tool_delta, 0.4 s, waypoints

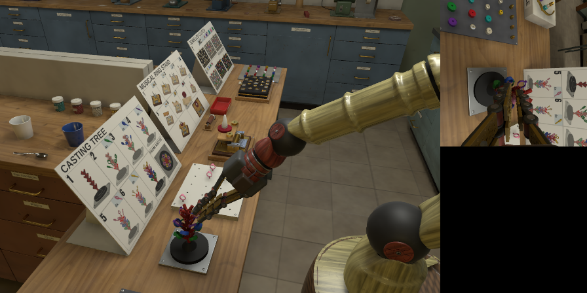R -43 589 615, -67 74 -2, -74 -65 18, 7. Base. Camera 1594, 0 55 84, 100 0 0

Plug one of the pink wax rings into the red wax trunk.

R500500500500500500511 B500500500
